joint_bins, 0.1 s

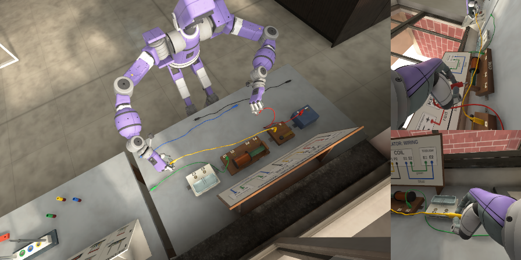R joints 134 61 -129 57 -19 40 160, 638 -410 126, 7 59 -81, 99 -12 0, 1, tips 16 34 106, 19 56 108, 7 45 62, -10 43 56. L joints 90 54 -68 110 20 -24 14, 635 118 148, 77 -4 -64, -34 82 -46, 2, tips 18 -34 106, 19 -57 107, 6 -45 63, -10 -43 56. Torso joints 355. Base. Camera 1053 -364 1158, -45 12 -88, 46 88 -12

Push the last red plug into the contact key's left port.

129 128 128 128 128 128 128 0 128 128 128 128 128 128 128 128 128 128 128 128 148 134 104 119 143 145 110 1 128 128 128 128 128 128 128 128 128 128 128 128 127 128 128 128
